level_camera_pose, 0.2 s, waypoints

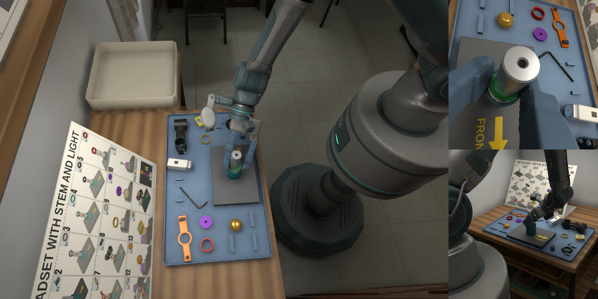R 38 709 342, -20 69 -69, -98 -11 17, 36. Camera 801, 3 88 48, 100 -3 0
R509677336480569431402489517036

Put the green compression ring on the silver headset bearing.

R509678336477569432403488520024
